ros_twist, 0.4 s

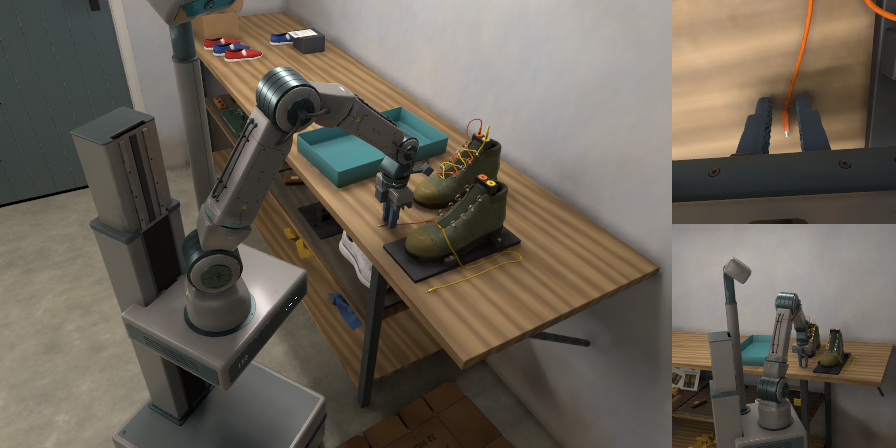R 304 408 14, -1 0 -100, 80 -61 -1, 22. Base. Camera 645 -578 820, -35 70 -62, 88 48 4

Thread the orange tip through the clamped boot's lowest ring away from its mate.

twist: {linear: {x: 0.000, y: 0.001, z: -0.010}, angular: {x: 0.00, y: 0.00, z: 0.00}}
gripper: {position: 0.022}
cmd_vel: {linear: {x: 0.000, y: 0.000}, angular: {z: 0.000}}
